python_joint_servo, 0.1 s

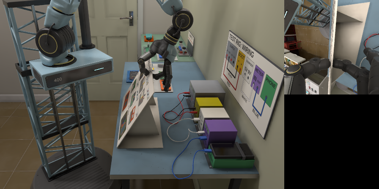R joints -40 23 0 116 -7 68 -10, 417 266 237, -28 -38 -88, 52 72 -47, 2, tips 0 -15 157, 30 94 176, 0 10 160, -30 94 176. Torso joints 572. Base. Camera 1170 -339 683, -70 53 -49, 60 80 1
arm.servo_j([-0.700, 0.407, 0.008, 2.024, -0.116, 1.192, -0.166])
arm.gripper.move(0.002)
arm.move_thumb(0.000, -0.015, 0.157)
arm.move_index(0.030, 0.094, 0.176)
arm.move_middle(0.000, 0.010, 0.160)
arm.move_ring(-0.030, 0.094, 0.176)
torso.move(0.572)
base.move(0.000, 0.000, 0.000)

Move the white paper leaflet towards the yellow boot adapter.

arm.servo_j([-0.701, 0.397, 0.011, 1.995, -0.114, 1.232, -0.168])
arm.gripper.move(0.017)
arm.move_thumb(0.000, -0.025, 0.157)
arm.move_index(0.030, 0.109, 0.168)
arm.move_middle(0.000, 0.020, 0.159)
arm.move_ring(-0.030, 0.109, 0.168)
